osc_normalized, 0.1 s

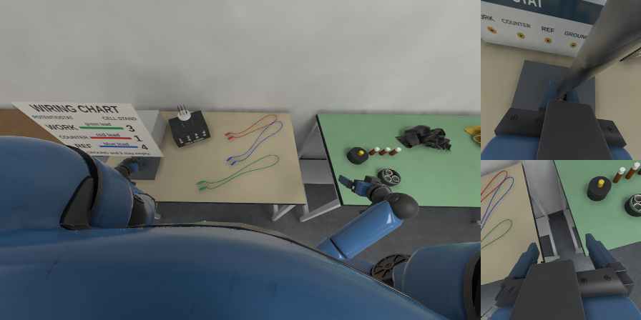R 451 -400 242, 66 5 -75, 8 -100 0, 94. L 413 691 49, 76 14 -64, 19 -98 1, 18. Base. Camera 98 20 881, 47 10 -88, 22 -98 0

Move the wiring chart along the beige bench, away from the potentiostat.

[0.000, 0.000, 0.000, 0.000, 0.000, 0.000, -1.00, -0.015, -0.002, 0.042, 0.000, 0.000, 0.000, 1.00, 0.000, 0.000, 0.000]
